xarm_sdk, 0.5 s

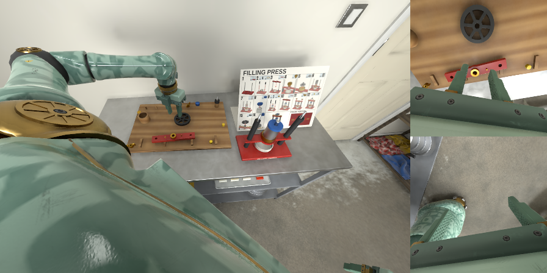R 351 -449 753, 0 0 -100, 0 -100 0, 110. L 368 438 948, 0 0 -100, 31 -95 0, 40. Base. Head 40 55. Camera 112 46 1392, 44 37 -82, 64 -77 0
right.set_servo_cartesian([351.1, -448.7, 753.3, -179.9, 0.2, 0.0])
right.set_gripper_position(850)
left.set_servo_cartesian([367.9, 438.4, 948.4, 179.7, 0.1, 18.0])
left.set_gripper_position(312)
base.move(0.0, 0.0, 0.0)
head.move(39.8, 54.7)

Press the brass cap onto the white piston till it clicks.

right.set_servo_cartesian([351.2, -448.6, 753.3, -179.9, 0.3, 0.0])
left.set_servo_cartesian([342.1, 560.1, 922.5, 180.0, 0.1, 22.3])
base.move(0.1, -0.2, 0.0)
